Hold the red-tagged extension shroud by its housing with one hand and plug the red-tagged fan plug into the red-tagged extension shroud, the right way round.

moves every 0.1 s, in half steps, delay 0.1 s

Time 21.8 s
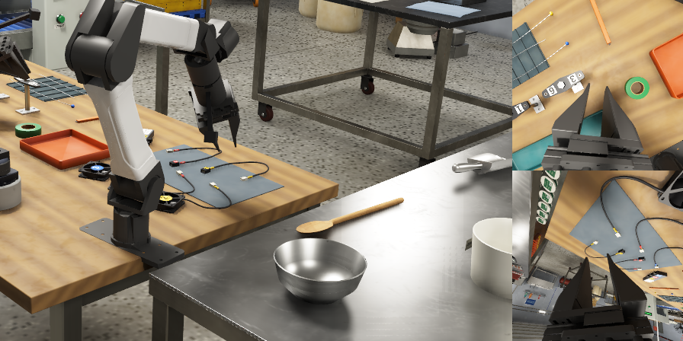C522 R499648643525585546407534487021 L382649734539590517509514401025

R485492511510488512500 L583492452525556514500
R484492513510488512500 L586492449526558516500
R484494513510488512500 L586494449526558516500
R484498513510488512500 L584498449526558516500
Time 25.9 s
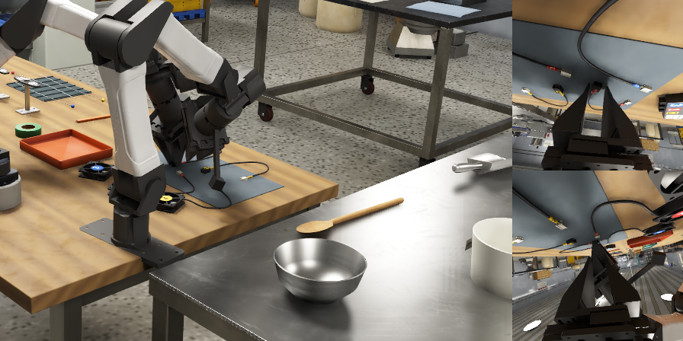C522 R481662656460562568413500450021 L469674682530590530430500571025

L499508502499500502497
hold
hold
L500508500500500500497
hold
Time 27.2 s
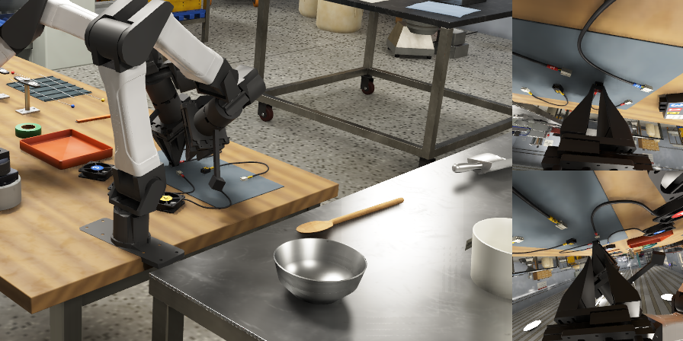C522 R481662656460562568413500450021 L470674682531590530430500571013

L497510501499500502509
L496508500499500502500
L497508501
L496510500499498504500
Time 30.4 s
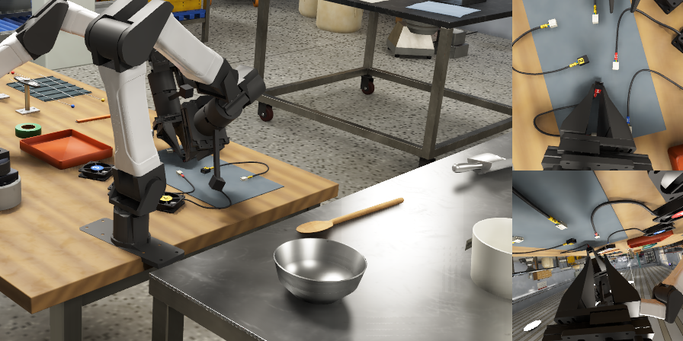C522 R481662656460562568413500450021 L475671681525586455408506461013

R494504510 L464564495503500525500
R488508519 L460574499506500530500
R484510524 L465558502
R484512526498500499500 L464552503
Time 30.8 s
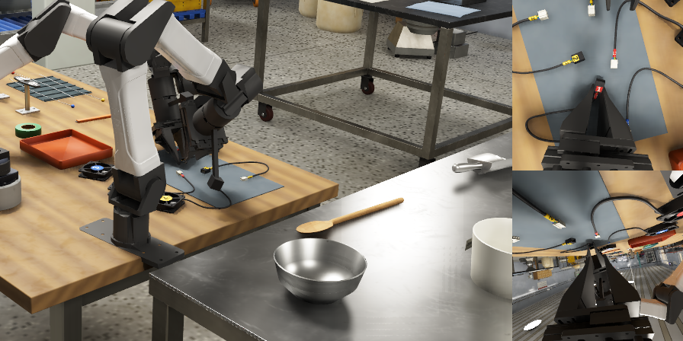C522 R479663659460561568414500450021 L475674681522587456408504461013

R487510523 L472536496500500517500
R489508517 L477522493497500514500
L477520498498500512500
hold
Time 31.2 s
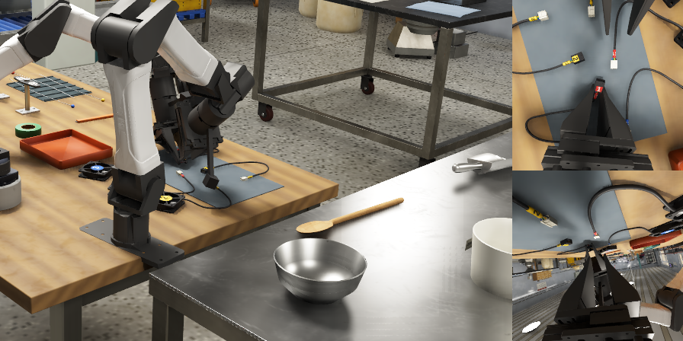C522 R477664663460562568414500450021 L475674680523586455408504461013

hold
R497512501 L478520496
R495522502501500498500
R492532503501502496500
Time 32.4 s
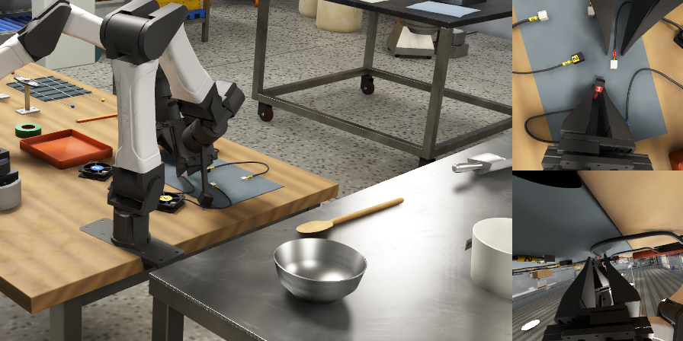C522 R476674665463561570413503451021 L475674680523586455408504461012

hold
R499510497498500499479
hold
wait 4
R500498504
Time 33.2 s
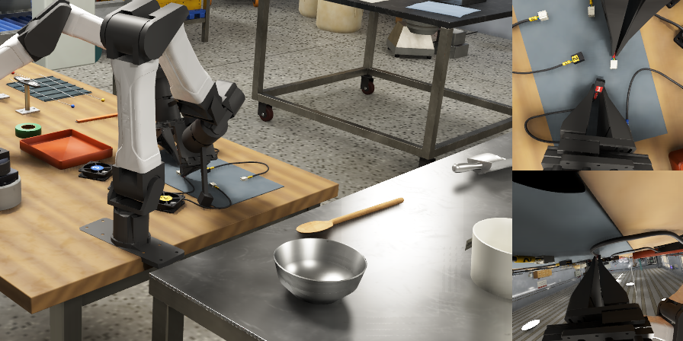C522 R476674665462561570413503450003 L475674680523586455408504461012

R500486511501500498500
R504472519502500501500
R506462524506500502500
R507466533508500501500
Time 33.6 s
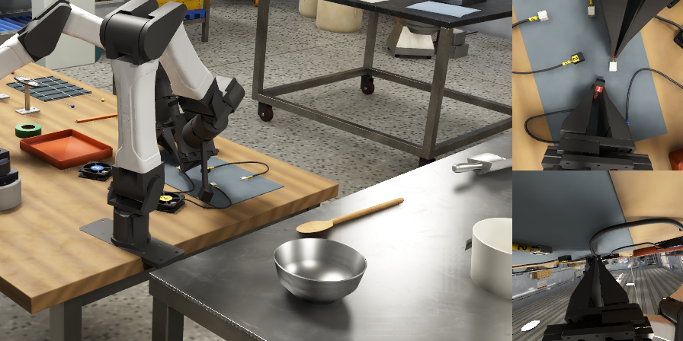C522 R476670667462560570413503451003 L475674680523586455408504461012

R507480533507500503500
R506492528506500502500
R502496522506498502500
hold
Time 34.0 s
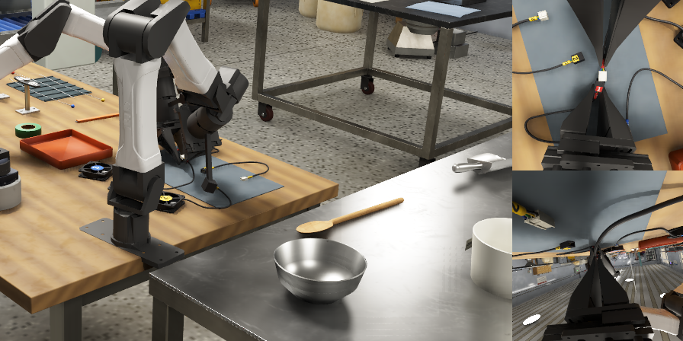C522 R477668672461557573413504451003 L475674680523586455408504461012

R499498508
hold
hold
R502502501500500500500
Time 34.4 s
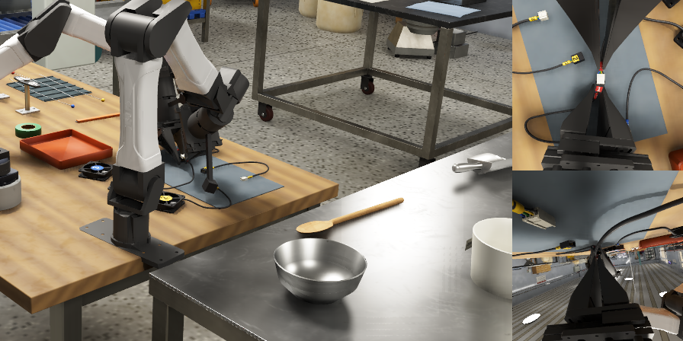C522 R477668673461557573413504450003 L475674680523586455408504461012

R501508498
R498510499497500501500
R497514497
R500518494
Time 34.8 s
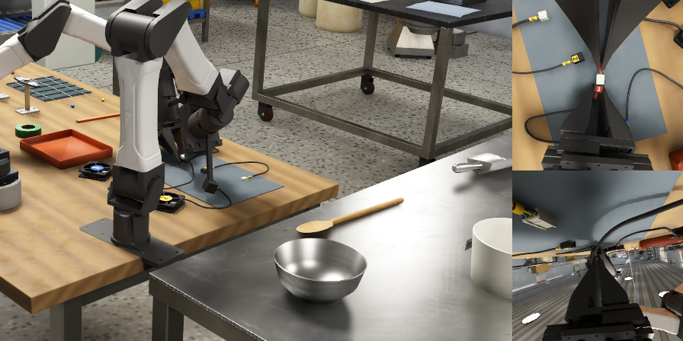C522 R477668673461556573413504450003 L475674680523586455408504461013

R498520493
hold
R499518491493502502500
hold
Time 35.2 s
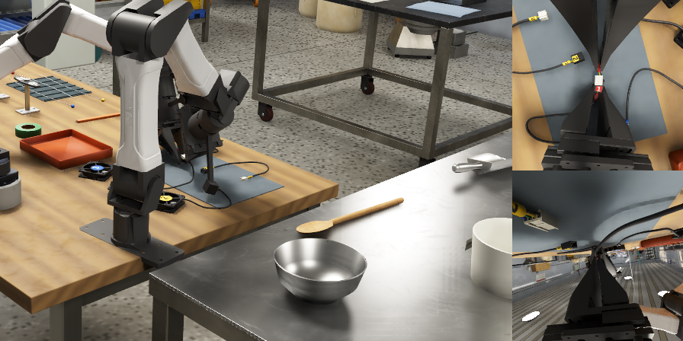C522 R477668673461556573413505450003 L475674680523586455408504461012

hold
R498516489
R499518487491502501500
R495522485489502502500
R496526483
R496528481
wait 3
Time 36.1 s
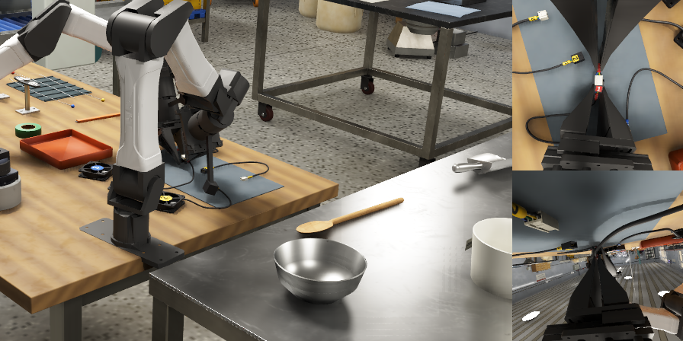C522 R477669673461555574413505450003 L475674680523586455408504461012

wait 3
R498530478486504503500
R499532474484506502500
R497534473481506504500
R498536471
hold
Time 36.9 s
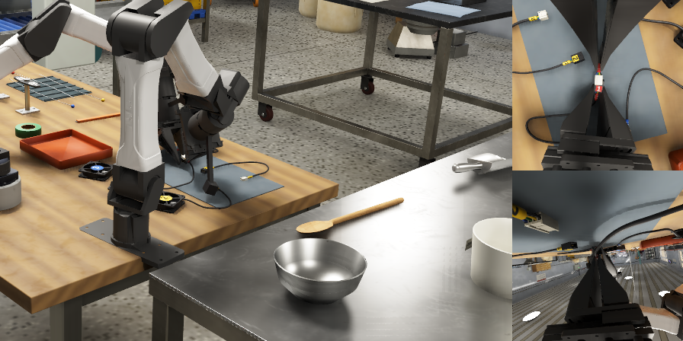C522 R478669673462556574413504451003 L475674680523586455408504461012

hold
R498536471
R498538471
R496540471
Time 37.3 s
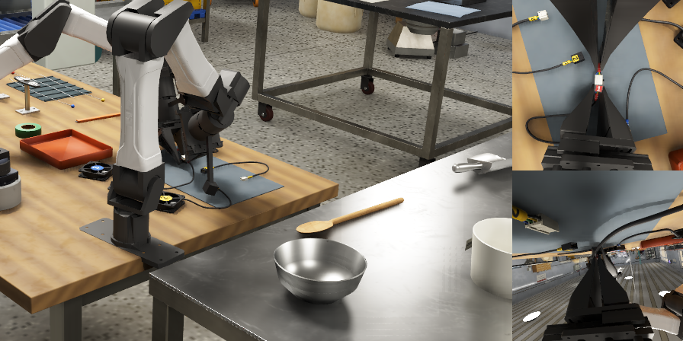C522 R478669673461556574413504451003 L475674680523586455408504461012

R496540471
R499540470
hold
hold
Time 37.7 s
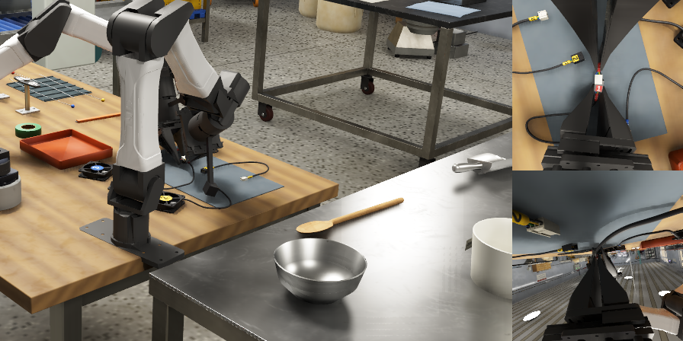C522 R478669673461555574413505451003 L475674680523586455408504461012

R497542469
R497544469
R497546469
R497546469
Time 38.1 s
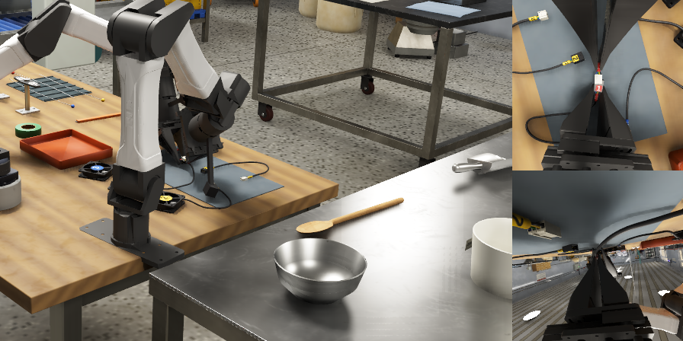C522 R478670673461555574413505451003 L475674680523586455408504461013

R497546469
R498548467
hold
hold
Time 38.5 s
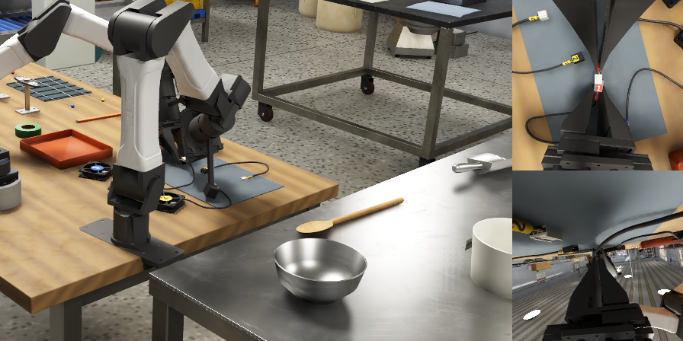C522 R478670673461554574413505451003 L475674680523586455408504461012

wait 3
R497538473480504501500
R499530480483502500500
R501522485484504498500
R504516491487504499500
R503510497490502498500
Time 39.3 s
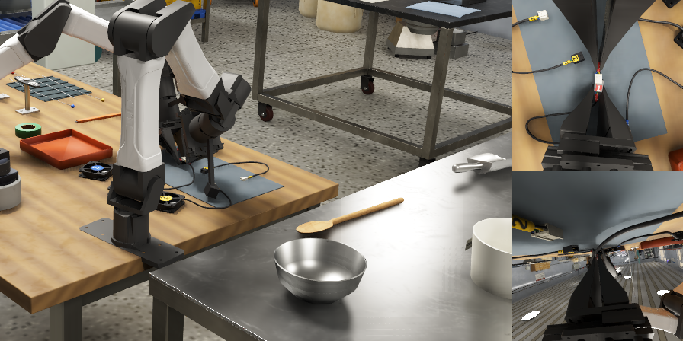C522 R478670673461556573413504450003 L475674680523586455408504461012

R504504501493500497500
R504502501
R504506500497502497500
hold
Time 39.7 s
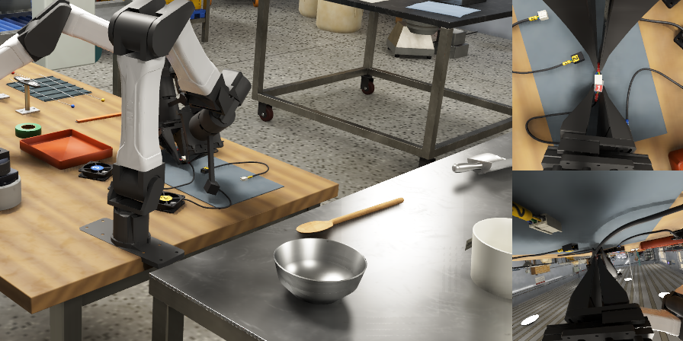C522 R478669673460557572414504450003 L475674680523586455408504461012

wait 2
R499504497 L478520496501500513510
R497504497
R498510495496502499500
R496514494
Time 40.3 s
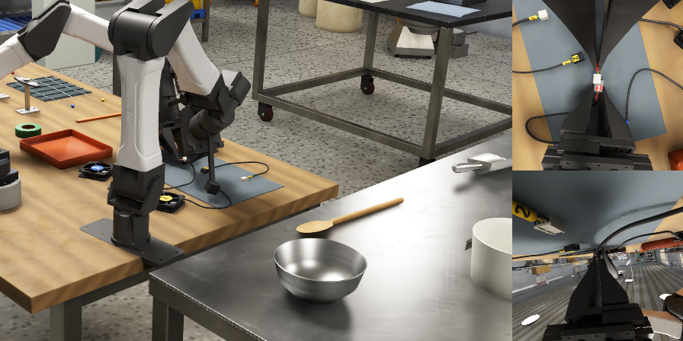C522 R478669673462558572413505450003 L475674680522586455408504461012

R497520492494500500500
R496524488491500501500 L475520497501502513493
R498522489
R499514491494502500500
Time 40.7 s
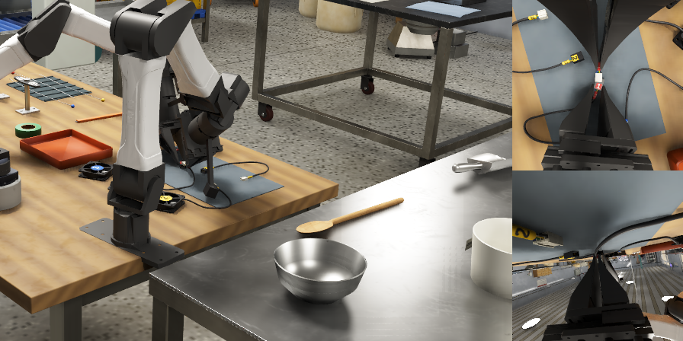C522 R478672672462560571413503451003 L474674680522586455408503461014

R497512492
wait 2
L488522504502502511493
L491526507503502514493
L494526504503502510494
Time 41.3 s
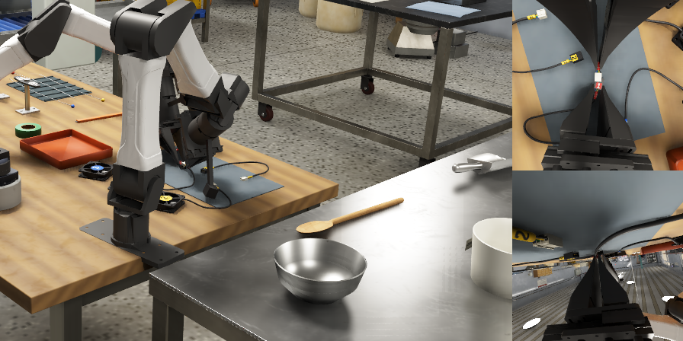C522 R478672672462560571413503451003 L474675680520587454408500461012

L498522506504500506494
L498520506505500504494
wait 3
R502506490498500499500 L492522503503500503500
R507502488500500500500 L496514500
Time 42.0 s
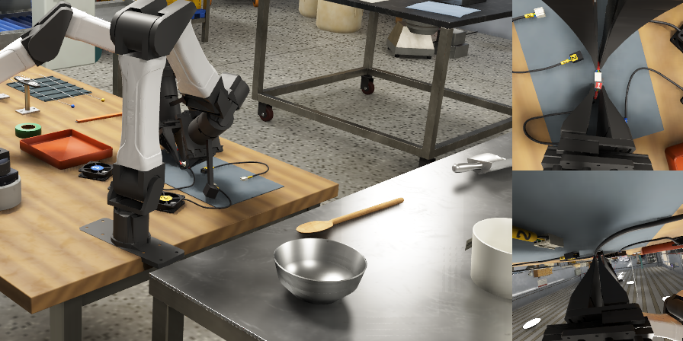C522 R478672672462560571413503451003 L475674680519587454408500462012

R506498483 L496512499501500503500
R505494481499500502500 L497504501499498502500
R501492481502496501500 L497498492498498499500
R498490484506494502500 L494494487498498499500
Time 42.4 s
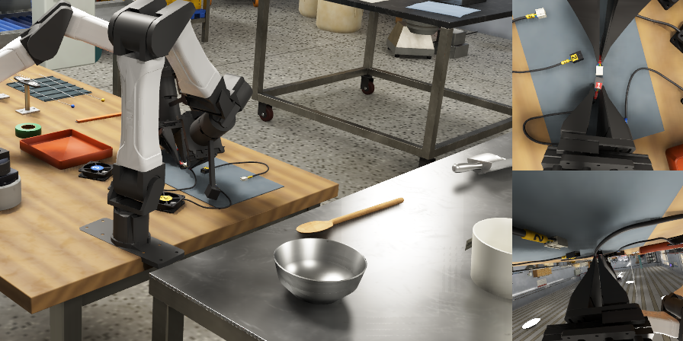C522 R479671669461559571413503450003 L475673680521586453408501461012

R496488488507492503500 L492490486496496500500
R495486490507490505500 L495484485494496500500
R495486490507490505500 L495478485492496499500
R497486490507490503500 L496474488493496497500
